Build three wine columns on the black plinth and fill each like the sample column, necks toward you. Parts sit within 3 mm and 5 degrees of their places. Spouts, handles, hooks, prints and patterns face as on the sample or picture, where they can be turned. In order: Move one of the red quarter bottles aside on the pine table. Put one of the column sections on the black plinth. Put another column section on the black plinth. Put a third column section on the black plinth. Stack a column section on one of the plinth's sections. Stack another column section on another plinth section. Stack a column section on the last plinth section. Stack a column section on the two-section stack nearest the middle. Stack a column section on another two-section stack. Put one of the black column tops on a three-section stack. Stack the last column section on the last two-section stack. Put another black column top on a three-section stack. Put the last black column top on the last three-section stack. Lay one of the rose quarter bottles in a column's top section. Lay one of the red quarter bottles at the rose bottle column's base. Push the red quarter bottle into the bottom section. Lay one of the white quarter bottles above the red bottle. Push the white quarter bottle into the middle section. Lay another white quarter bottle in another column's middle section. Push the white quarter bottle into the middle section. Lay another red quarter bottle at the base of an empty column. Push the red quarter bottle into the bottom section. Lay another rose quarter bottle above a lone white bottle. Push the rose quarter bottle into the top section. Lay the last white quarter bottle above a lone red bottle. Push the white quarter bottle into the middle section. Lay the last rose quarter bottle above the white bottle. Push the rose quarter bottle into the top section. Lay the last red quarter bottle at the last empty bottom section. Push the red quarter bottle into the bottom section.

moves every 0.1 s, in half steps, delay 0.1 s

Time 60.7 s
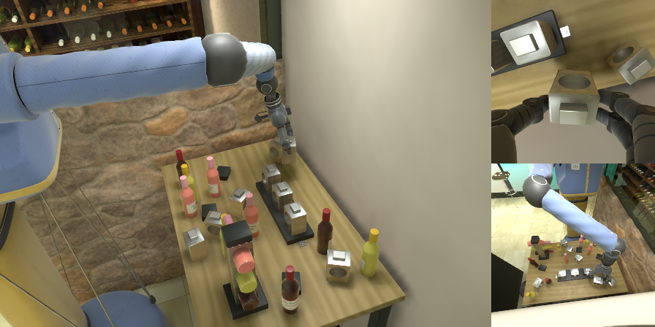C537 R523703546527596503500497600062t500458676i515542678m485542678e480576446

R444446439501480502500e514458411
R440462438499476502500
R441484444498472501500
R448504454497472503500
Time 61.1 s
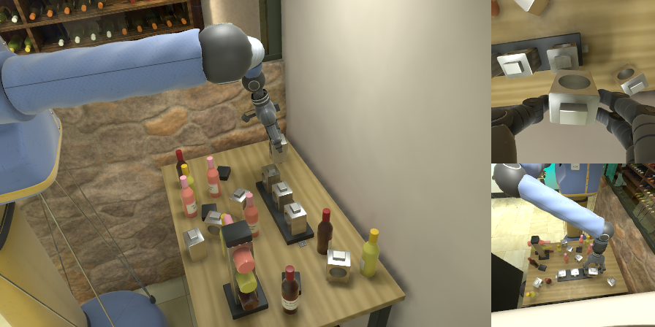C537 R512695533526596508481497598062t500458676i515542678m485542678e483568427

R466512472497478503500
R482512489498486501500
R492506498498492499500
R496500501
